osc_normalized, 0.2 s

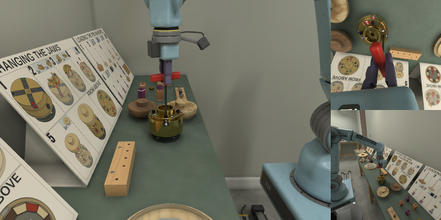R 476 -90 188, 0 0 -100, -37 93 0, 15. Camera 493 474 350, -2 -92 -40, -100 3 -1

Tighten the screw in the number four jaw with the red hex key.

[0.016, 0.003, 0.000, 0.000, -0.001, -0.597, 1.00]
